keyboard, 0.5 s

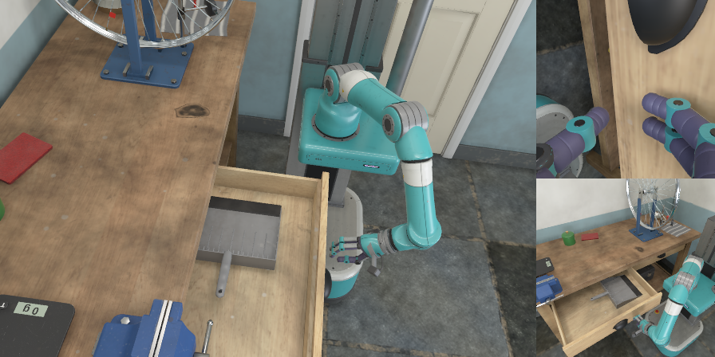R 266 1087 712, -76 64 9, -63 -77 7, 22, tips 0 -19 122, 10 18 123, -10 18 123. Camera 1846, 6 75 66, 100 -8 0

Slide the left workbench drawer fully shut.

> a86 f11 w10 j5 index 0 1 0 middle 0 1 1
